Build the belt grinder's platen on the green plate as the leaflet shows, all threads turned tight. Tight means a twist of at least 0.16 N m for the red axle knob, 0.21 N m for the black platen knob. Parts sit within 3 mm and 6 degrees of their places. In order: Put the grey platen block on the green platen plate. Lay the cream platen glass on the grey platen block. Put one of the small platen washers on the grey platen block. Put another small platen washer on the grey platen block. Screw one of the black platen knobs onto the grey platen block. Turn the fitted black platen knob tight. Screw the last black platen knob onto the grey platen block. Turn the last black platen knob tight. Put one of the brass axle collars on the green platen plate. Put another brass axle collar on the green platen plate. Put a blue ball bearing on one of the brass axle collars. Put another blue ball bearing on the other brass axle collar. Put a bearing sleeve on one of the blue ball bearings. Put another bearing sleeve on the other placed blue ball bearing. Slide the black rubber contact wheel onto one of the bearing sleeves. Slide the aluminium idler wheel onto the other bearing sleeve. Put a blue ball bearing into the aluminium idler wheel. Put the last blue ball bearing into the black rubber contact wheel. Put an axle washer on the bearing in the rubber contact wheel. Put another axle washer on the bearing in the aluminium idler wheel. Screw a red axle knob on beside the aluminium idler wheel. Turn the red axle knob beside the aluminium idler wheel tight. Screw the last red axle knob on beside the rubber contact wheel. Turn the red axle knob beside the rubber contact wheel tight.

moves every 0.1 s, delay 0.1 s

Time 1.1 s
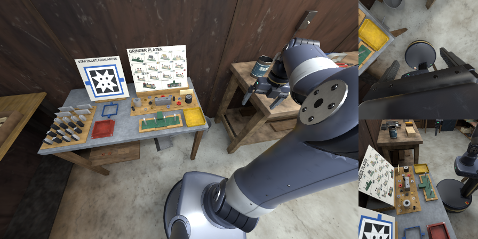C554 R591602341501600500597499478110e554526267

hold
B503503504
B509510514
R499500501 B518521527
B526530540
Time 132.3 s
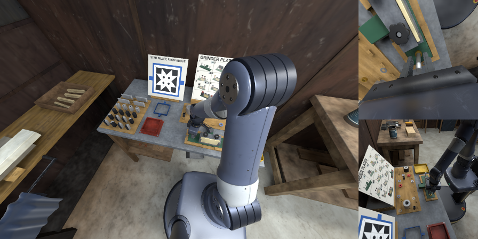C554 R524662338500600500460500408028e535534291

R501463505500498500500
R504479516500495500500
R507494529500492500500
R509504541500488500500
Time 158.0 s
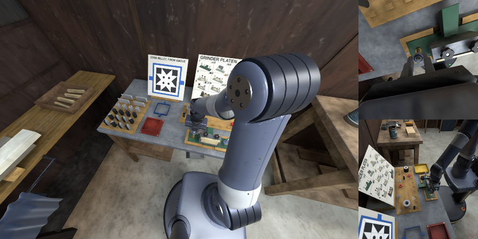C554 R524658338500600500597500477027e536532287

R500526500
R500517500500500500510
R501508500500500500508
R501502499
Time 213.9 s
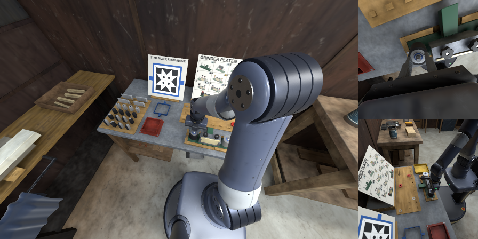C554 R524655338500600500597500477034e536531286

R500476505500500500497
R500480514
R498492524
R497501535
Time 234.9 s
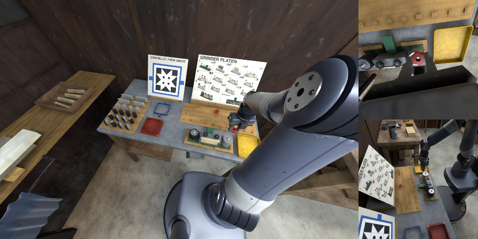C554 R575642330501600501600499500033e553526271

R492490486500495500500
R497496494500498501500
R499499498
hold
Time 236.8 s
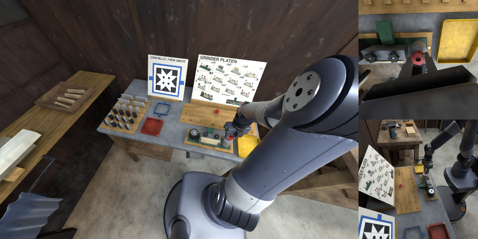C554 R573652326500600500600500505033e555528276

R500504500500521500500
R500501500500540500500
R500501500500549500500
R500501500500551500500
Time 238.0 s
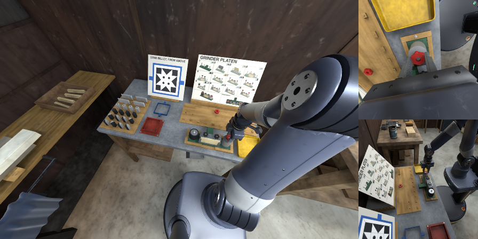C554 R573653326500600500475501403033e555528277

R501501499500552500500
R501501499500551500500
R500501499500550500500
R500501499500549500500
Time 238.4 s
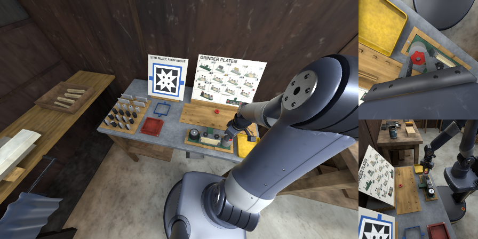C554 R573653326501600500415501448033e555528277

R500501499500540500500
R500501499500530500500
R500501499500516500500
hold
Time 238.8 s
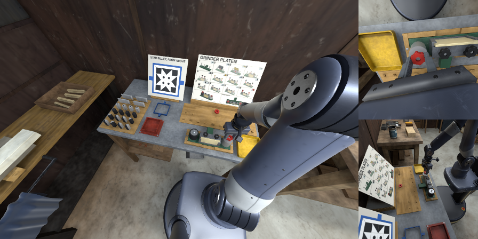C554 R573653326501600500400501506033e555528277

hold
R500500500
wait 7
R500500500500500500510
hold
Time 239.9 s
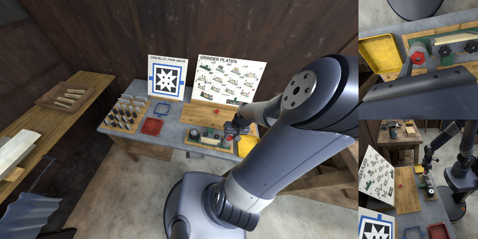C554 R573653326501600500401501511033e555528277

hold
hold
hold
R500500499500486500500
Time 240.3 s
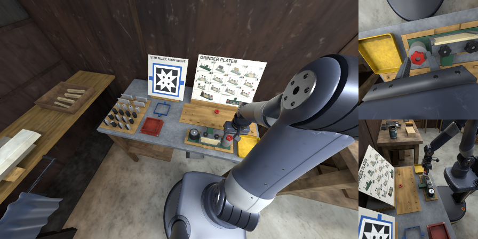C554 R573654326501600500401501511043e555528277

R500500499500463500500
R501500499500449501500
R501500499500446501500
R500500499500447500500
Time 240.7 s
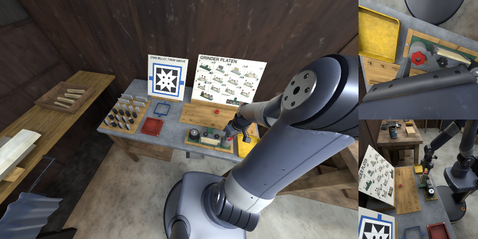C554 R573654326500600500411500454043e555528277

R500500500500446500500
R500500500500446500500
R500500500500445500500
R500499499500446500500
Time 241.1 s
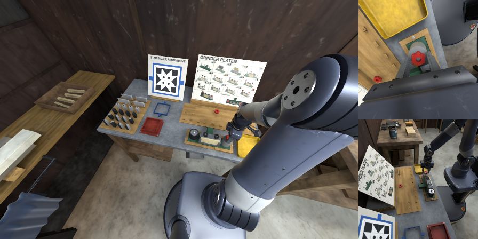C554 R573654326501600500474500403043e555528277

R501499499500446500500
R501500499500445500500
R500500500500445500500
R500500500500446500500
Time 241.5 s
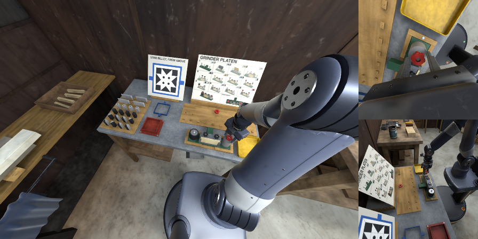C554 R573654326501600500563500423043e555528277

R500500500500446500500
R500500499500445500500
R500500499500445500500
R500499500500445500500
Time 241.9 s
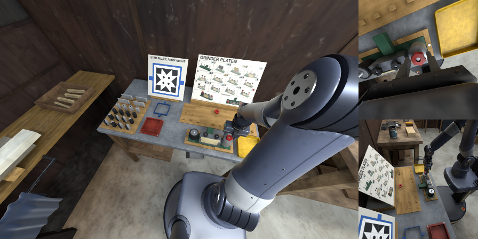C554 R573654326501600501599500484043e555528277

R500499500500446500500
R500500500500445500500
R501500499500445500500
R501500499500445500500
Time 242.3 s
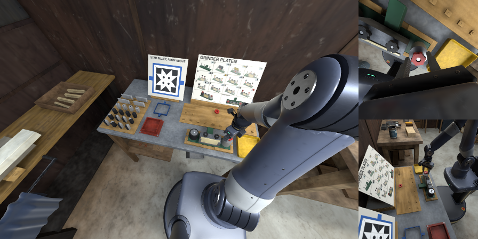C554 R573654326500600500570500571043e555528277

R500499499500446500500
R500500500500445500500
R500500500500446500500
R500500500500453500500
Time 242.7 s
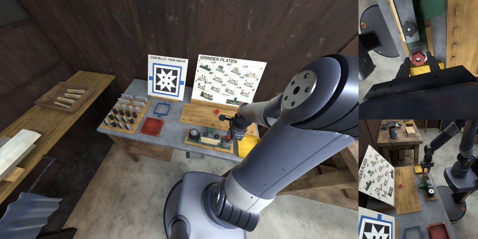C554 R573654326500600500506500600043e555528277

R500499500501464500500
R500499499501478500500
R501500499500491500500
hold
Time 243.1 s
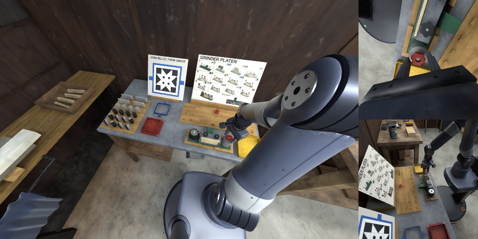C554 R573654326500600500459500591043e555528277

R500500500500500500484
hold
hold
hold
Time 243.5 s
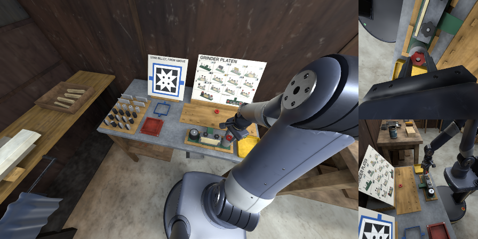C554 R573654326500600500459500591033e555528277

R500499500500501500500
R500499500500515500493
R500499500500537500504
R500500500500551500500
R500500500500555500500
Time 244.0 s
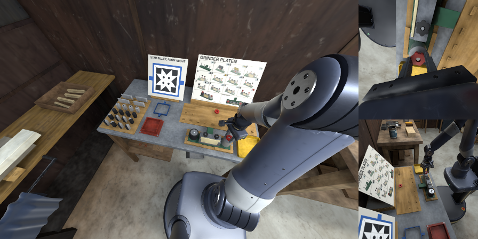C554 R573654326500600500484500599033e555528277

R500500500500554500500
R500499500500554500500
R500500500500555500500
R500500500500554500500
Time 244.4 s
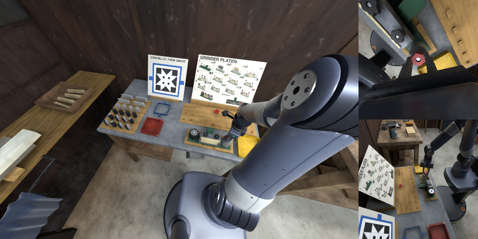C554 R573654326500600500571499570033e555528277

R500500500500554500500
R500500500500555500500
R500500500500555500500
R500500500500554500500
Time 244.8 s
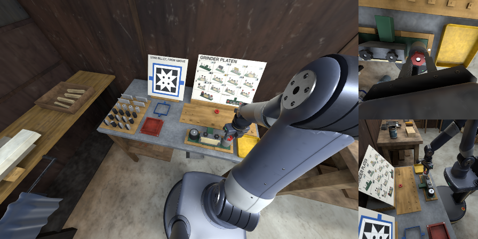C554 R573654326501600500600499494033e555528277

R500500500500554500500
R500500500500556500500
R500500500500555500500
R500500500500555500500
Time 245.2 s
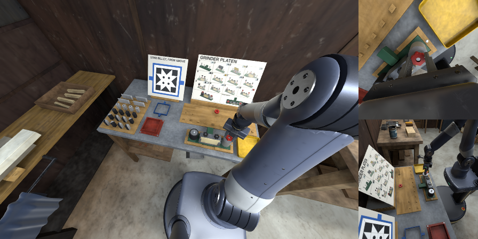C554 R573654326501600500564500423033e555528278

R500500500500555500500
R500500500501556500500
R500500500501555500500
R500500500500555500500
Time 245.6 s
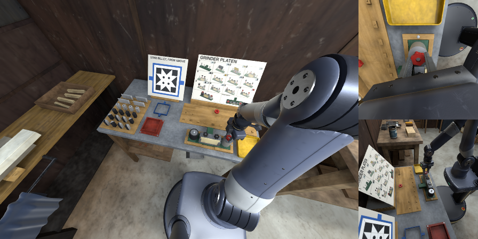C554 R573654326501600500496500400033e555528278

R500500500500554500500
R500500500501555500500
R500500500501554500500
R500500500500554500500
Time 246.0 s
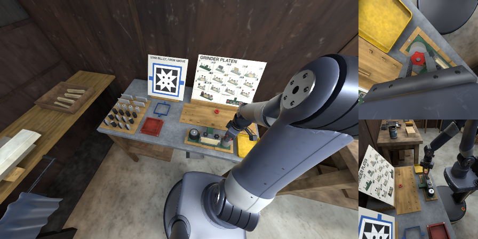C554 R573654326500600500423500437033e555528278

R500500500500548500500
R500499500501537500500
R500499500500523500500
R500499500500509500500
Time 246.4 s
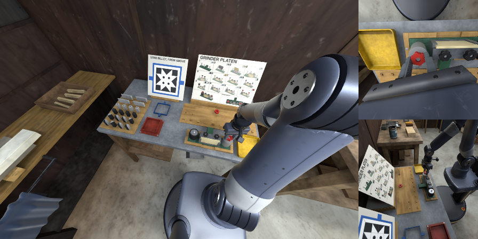C554 R573654326500600500400500501033e555528278

hold
hold
R500499500500500500510
hold
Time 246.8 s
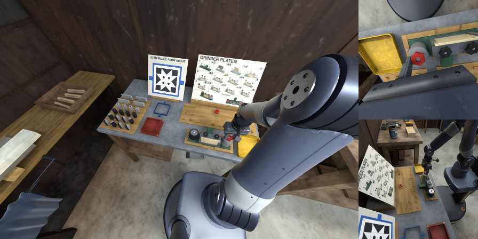C554 R573654326500600500400500510036e555528278

hold
hold
R500500499500494500500
R500500499500474500500
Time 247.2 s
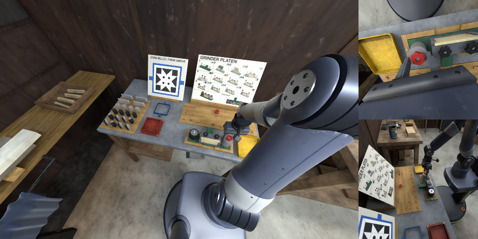C554 R573654326500600500400500506043e555528278

R500500499500455500500
R500500500501447500500
R501500500500446500500
R501500499500445500500
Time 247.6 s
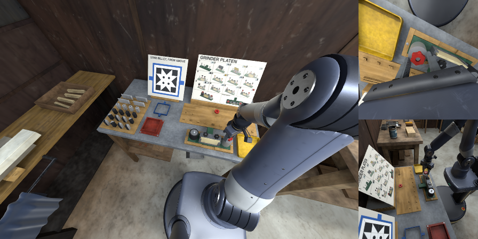C554 R573654326501600500417501444043e555528277

R500500500500446500500
R500499500500446500500
R500499500500446500500
R500500499500445500500
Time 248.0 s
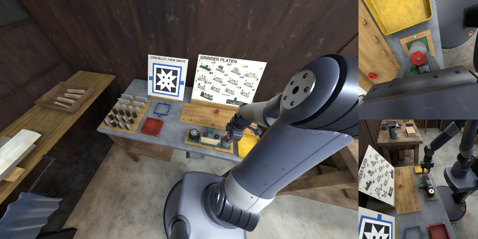C554 R573654326501600500486500401043e555528278

R500500499500445500500
R501500499500445500500
R501499500500446500500
R500499500500445500500
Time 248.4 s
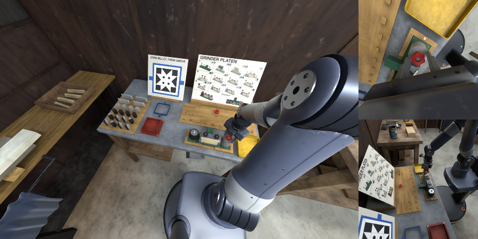C554 R573654326501600501564500423043e555528277

R500500500500445500500
R500500499500446500500
R500500499500445500500
R500500499500445500500
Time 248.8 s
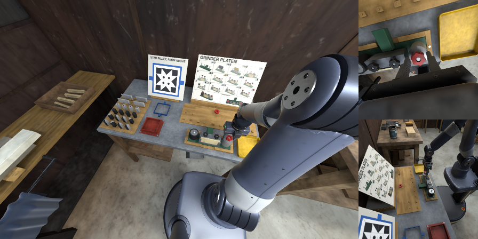C554 R573654326500600501600500507043e555528277

R501500500500446500500
R501499500500446499500
R500499500500445499500
R500500499500445500500
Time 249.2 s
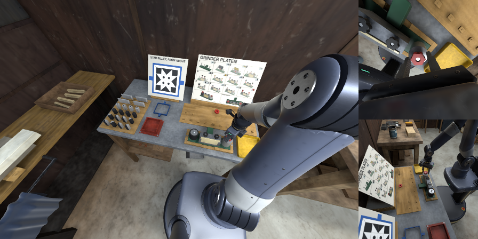C554 R573654326501600500562499578043e555528277

R500500499500445500500
R500500500500446500500
R500500500500448500500
R500500500500457500500
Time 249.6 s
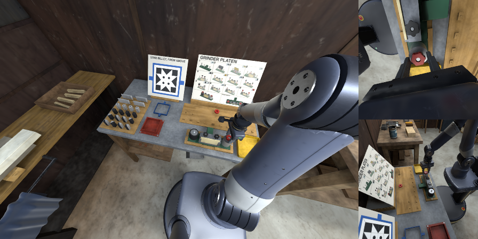C554 R573654326500600500494500600043e555528277

R500499499500471500500
R501499499500485500500
hold
R500500500
